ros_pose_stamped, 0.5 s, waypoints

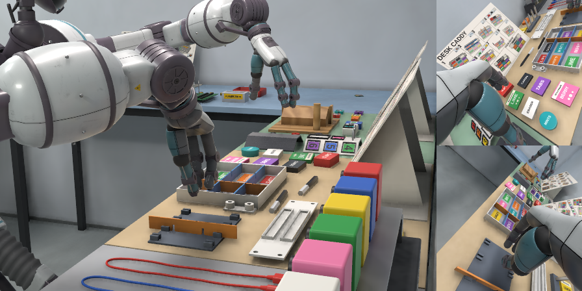R 640 -160 81, 12 2 -99, 1 100 2, 16, tips 22 40 153, 29 77 155, 6 76 155. L 633 389 155, 0 1 -100, -81 59 1, 119, tips 21 14 152, 30 -130 154, 6 -130 154. Base. Camera 1042 -1148 406, -33 91 -23, 94 34 -2
right_pose: {position: {x: 0.6404, y: -0.1604, z: 0.0810}, orientation: {x: 0.007, y: 0.998, z: 0.010, w: 0.060}}
right_gripper: {position: 0.0162}
right_thumb: {thumb_x: 0.0216, thumb_y: 0.0397, thumb_z: 0.1527}
right_index: {index_x: 0.0295, index_y: 0.0766, index_z: 0.1549}
right_middle: {middle_x: 0.0056, middle_y: 0.0760, middle_z: 0.1546}
left_pose: {position: {x: 0.6327, y: 0.3889, z: 0.1551}, orientation: {x: -0.455, y: 0.890, z: 0.004, w: 0.002}}
left_gripper: {position: 0.1190}
left_thumb: {thumb_x: 0.0214, thumb_y: 0.0136, thumb_z: 0.1519}
left_index: {index_x: 0.0299, index_y: -0.1296, index_z: 0.1536}
left_middle: {middle_x: 0.0058, middle_y: -0.1301, middle_z: 0.1545}
base: {forward: 0.0000, left: 0.0000, turn_left: 0.000}

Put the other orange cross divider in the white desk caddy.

right_pose: {position: {x: 0.6379, y: -0.2186, z: 0.0574}, orientation: {x: 0.007, y: 0.997, z: -0.001, w: 0.078}}
right_gripper: {position: 0.0165}
right_thumb: {thumb_x: 0.0218, thumb_y: 0.0397, thumb_z: 0.1528}
right_index: {index_x: 0.0295, index_y: 0.0765, index_z: 0.1549}
left_pose: {position: {x: 0.6322, y: 0.3888, z: 0.1542}, orientation: {x: -0.455, y: 0.890, z: 0.006, w: 0.002}}
